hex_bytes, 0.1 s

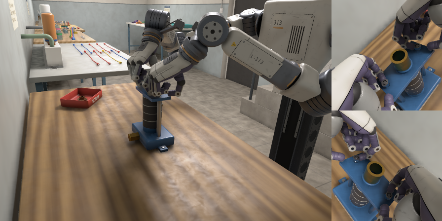R -49 223 737, 16 98 -13, -64 0 -77, 11, tips 18 29 106, 18 68 109, 6 44 74, -10 40 66, -21 39 60. L 0 224 638, -1 98 21, 100 1 2, 12, tips 18 -29 106, 17 -70 109, 6 -44 74, -10 -40 66, -21 -39 60. Base. Camera 1136, 1 38 92, 100 -3 0

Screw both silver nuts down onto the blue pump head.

82386580C800800800E5B8008008007F47F57FD8008008008008008008008008007E17977F5800800800E62800800800800800800800800800800800800800800800800800800
